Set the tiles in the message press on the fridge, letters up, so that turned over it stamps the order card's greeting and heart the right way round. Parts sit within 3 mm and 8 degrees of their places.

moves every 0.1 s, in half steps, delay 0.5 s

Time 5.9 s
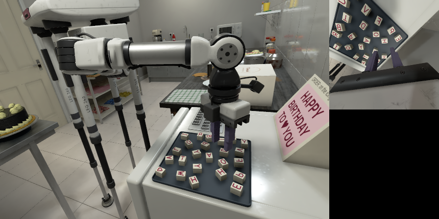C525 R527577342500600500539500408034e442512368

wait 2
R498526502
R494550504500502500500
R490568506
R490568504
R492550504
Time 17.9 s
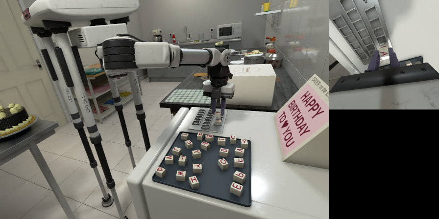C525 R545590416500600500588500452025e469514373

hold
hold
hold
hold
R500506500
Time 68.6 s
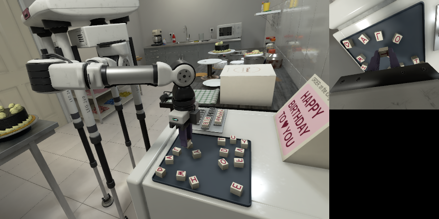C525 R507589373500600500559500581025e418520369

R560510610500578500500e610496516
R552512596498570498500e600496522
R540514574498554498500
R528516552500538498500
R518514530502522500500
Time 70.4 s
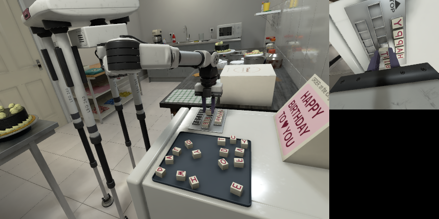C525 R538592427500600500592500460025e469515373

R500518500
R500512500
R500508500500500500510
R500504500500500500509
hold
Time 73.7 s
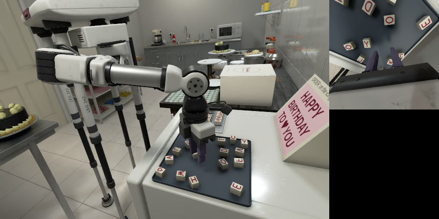C525 R511591351500600500534500406034e424515369

hold
hold
hold
hold
R500506498
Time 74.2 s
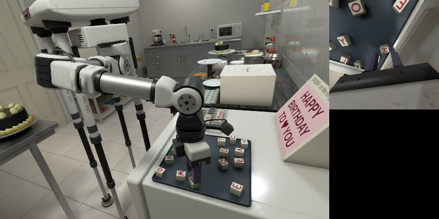C525 R506594339500600500522500402034e424518368

R498514498
R498522498
R500524500
R500518500
R500510500500500500486
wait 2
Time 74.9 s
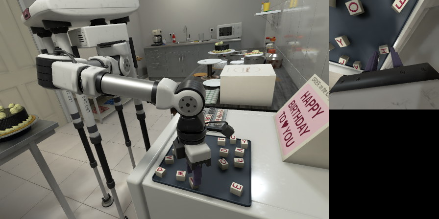C525 R506596339499600500522500402034e424519368

hold
hold
hold
R500498500
R500480500500500500493
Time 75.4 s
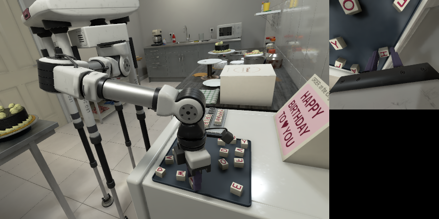C525 R506600339500600500522500402034e424520368

R500460502500500500504
R504450514500496500500
R512456534500490500500
R522470562500482500500
R532482586500474500500
R540490608500470500500
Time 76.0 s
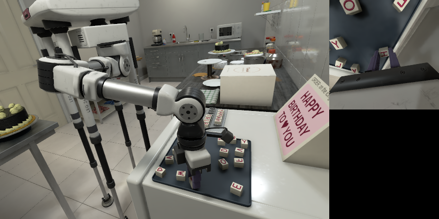C525 R506598339500600500522500402025e424520368

R542492620500466500500
R542494624502464500500
R544496624502464500500
R544500624502466500500
R545500624500464500500
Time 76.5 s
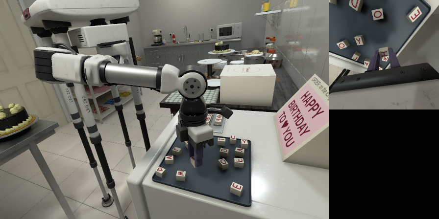C525 R510589350500600500533500406025e424514369

R545500626500464500500
R545502626502464500500
R545504624502464500500
R544506622502466500500
R540508614500468500500
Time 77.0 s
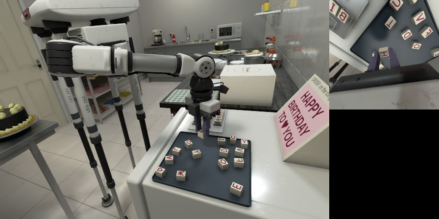C525 R522587382500600500560500420025e435511369

R534510600500472500500
R526514576500478500500
R520516554502484500500
R512514532
R506510514500496498500
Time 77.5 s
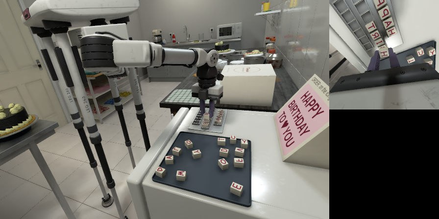C525 R533588414500600500583500444025e457511371

R502506504
hold
hold
hold
hold
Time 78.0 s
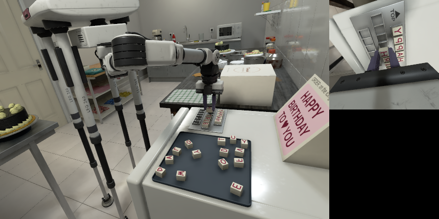C525 R540592432499600500591501459025e474513375

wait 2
R500506500
R500514500
R500520500
R500522500
R500520502
R500518500
R500514500
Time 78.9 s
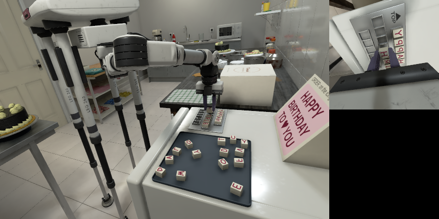C525 R540593433500600500592500460025e474514375

R500508500500500500510
R500502500500500500509
R500500500
hold
hold
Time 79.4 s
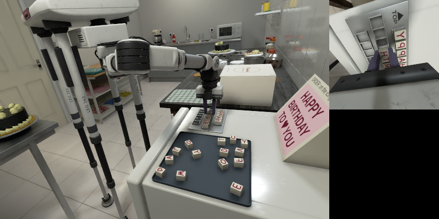C525 R540598433500600500592500460025e475516375

hold
hold
hold
R500486500
R500472498
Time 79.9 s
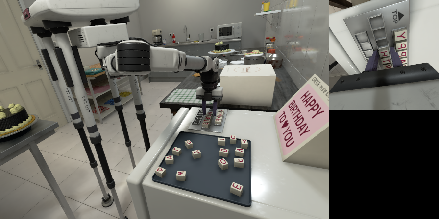C525 R540599433500600500592500460034e475517375

R498464486
R498464468
R496474440500502500500
R496484414500504500500
R494492394500504502500
R492494384502504502500
R492496380502504500500
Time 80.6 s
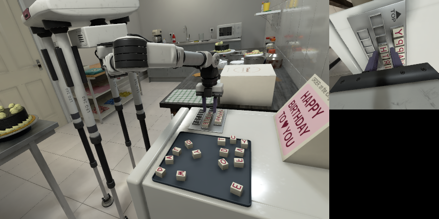C525 R540593431500600500592500460034e474515375

R492498378500504500500
R492502380498504500500
R492506382498506500500
R494510390
R494512402500504500500
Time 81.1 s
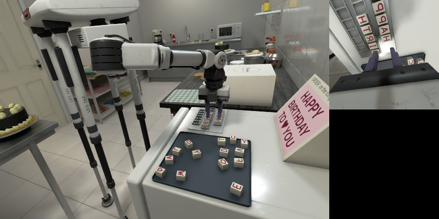C525 R538590406500600501590501457034e460513371

R496514426
R496516448
R498516470
R500512484
hold
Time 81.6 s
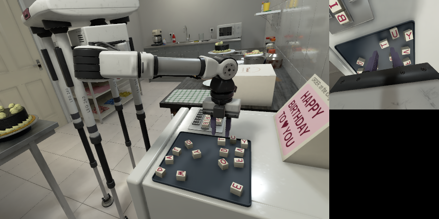C525 R536591376500600500589500454034e449516368

hold
R500500500
hold
hold
R500506498500502500500
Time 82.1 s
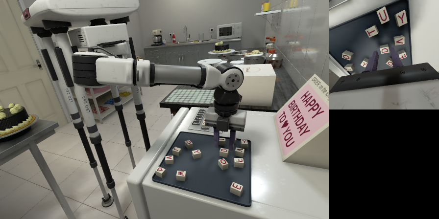C525 R535595366500600500588500453034e448519367

R500514498500504500500
R500522498
R500524500
R500518500
R500510500500500500486
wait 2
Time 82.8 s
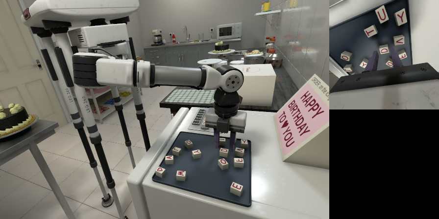C525 R535596366500600500588500452034e448520367

hold
hold
hold
R500496500500500500493
R500478500500500500504
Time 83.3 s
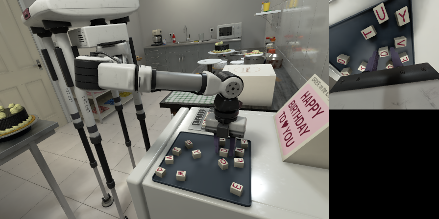C525 R535600366500600500587500451030e448522367

R500460504
R502452516500498500500
R504456536
R506468564500498500500
R508480592500496500500
R510488614500496500500
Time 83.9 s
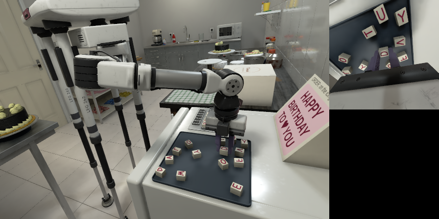C525 R536596366500600500587500451025e448520367

R513492628500496500500
R513496632500496500500
R513498632500494500500
R513502632502494500500e566504516
R513506630502494500500
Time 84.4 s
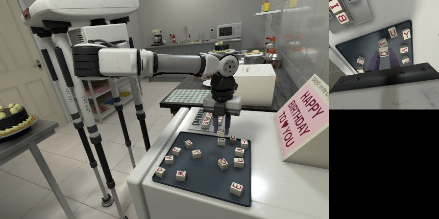C525 R537588381500600500588500453025e449515368

R510510620
R510512604500496500500
R508514580
R506516556
R502516534
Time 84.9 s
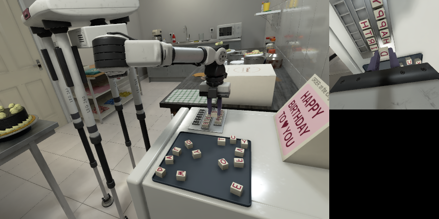C525 R540588415500600500590500457025e462512371

R500512516
R500506506500498500500
hold
hold
hold
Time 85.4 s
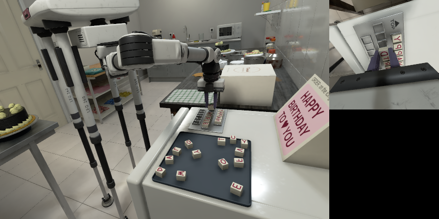C525 R542591437500600500591500459025e478513377

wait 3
R500506500
R500514498
R500520498
R500522500
R500522500
R500518500
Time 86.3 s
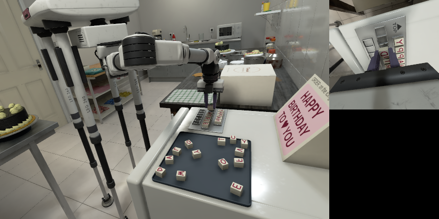C525 R542592438500600500592500460025e479514378

R500512500
R500508500500502500510
R500504500500502500509
R500502500500500500500
R500500500
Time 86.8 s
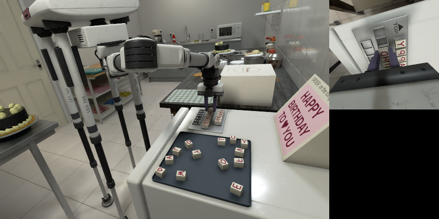C525 R542597438500600500592500460025e480517378

hold
hold
hold
hold
R500486500
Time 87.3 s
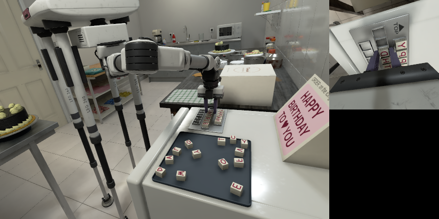C525 R542599438500600500591500459035e480517378

R498472500500502500500
R492462490500512500500
R482464474500528500500
R466474450500552500500
R452486428500574500500
R440492412500592500500
R434494404500602500500
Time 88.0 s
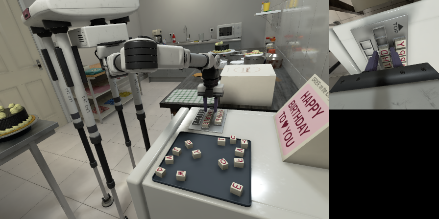C525 R542596438500600500591500459034e480516378

R432496402498606500500
R432498400498606502500
R432498400500606502500
R432500400500606500500e388514496
R432500400498606500500e394522500
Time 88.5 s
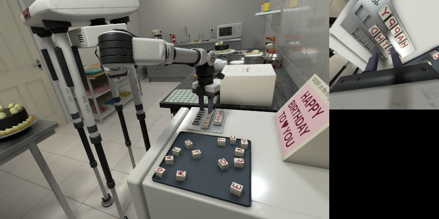C525 R533590424500600500559500419034e463510372

R432502400498606500500e402508510
R432504402498606502500e414490518
R432506404500606502500e424492520
R438508410500598500500
R444510418498586500500
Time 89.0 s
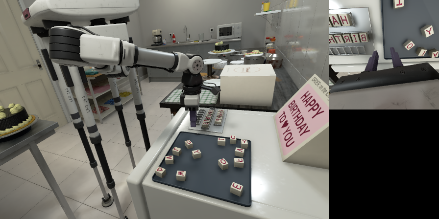C525 R515590398500600500468500405034e433506370

R458514438498564502500
R470516456498546502500
R482514476500526500500
R492510488500514500500
R498506496
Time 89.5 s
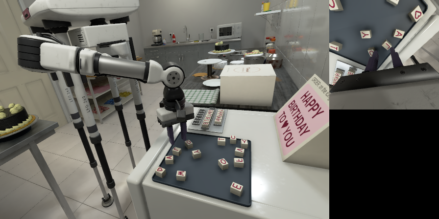C525 R496591371500600501403501477034e409506375

hold
hold
hold
hold
R500504502
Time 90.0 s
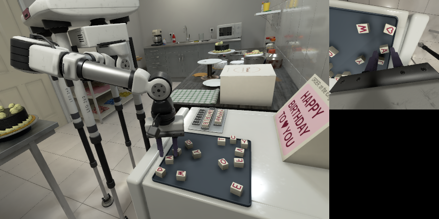C525 R490594363500600501400500508034e406506376

R500508506500498500500
R500514506
R500518502
R500520500
R500516500
R500510500
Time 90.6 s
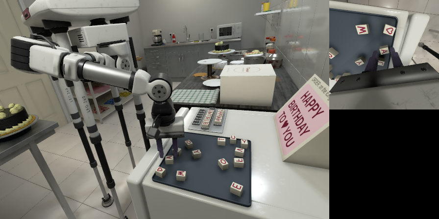C525 R490595363500600500400500508034e406507376

R500506500500500500486
hold
hold
hold
hold
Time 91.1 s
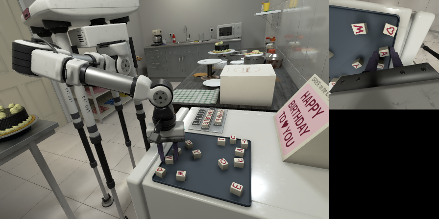C525 R490599364500600500400500507034e407509375

hold
R500496500
R500478500500500500493
R500460502500498500504
R508452514500488500500
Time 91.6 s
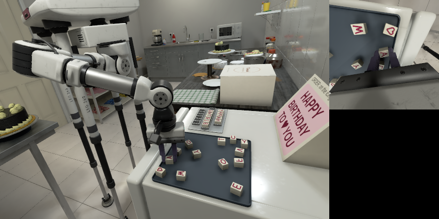C525 R490600364500600500400500507025e407509375

R520456530500472500500
R536468552500448500500
R550482574500426500500
R564490592502408500500
R570494602502398500500
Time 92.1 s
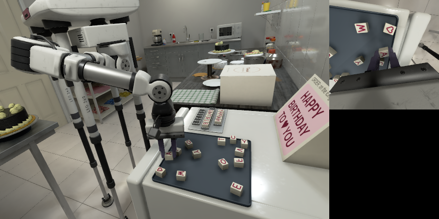C525 R490594364500600500400500506025e406507376

R572496606502394500500
R572496606502394500500
R572496606502394500500
R572500606502394498500
R572502606502394498500
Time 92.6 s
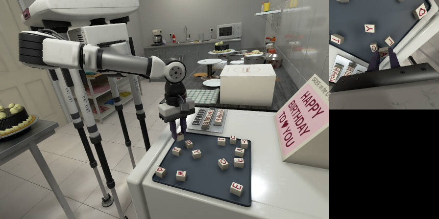C525 R502588381500600500415500448025e415504374

R572502606500396500500
R572504606500396500500
R570506604502396498500
R564508596502402498500
R558510584502414500500
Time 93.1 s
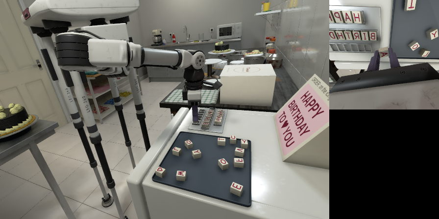C525 R521587409500600500494500400025e440508369

R544514566502434500500
R530516546500454500500
R518514526500474498500
R510510512500486500500
R504506504
